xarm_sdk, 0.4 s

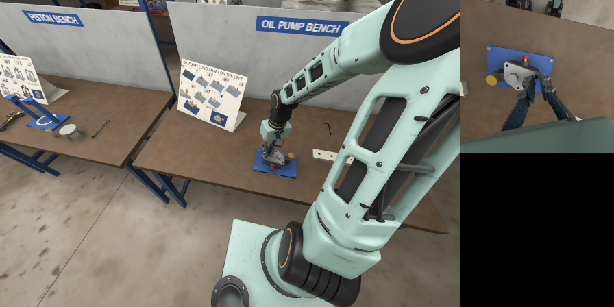R 427 76 98, -1 0 -100, -43 90 0, 14. Base. Camera -9 150 671, 56 13 -82, 22 -98 0
arm.set_servo_cartesian([427.0, 75.7, 97.9, 180.0, -0.4, -154.4])
arm.set_gripper_position(85)
base.move(0.0, 0.0, 0.0)

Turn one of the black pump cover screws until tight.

arm.set_servo_cartesian([427.1, 76.3, 98.0, 179.7, -0.1, -99.8])
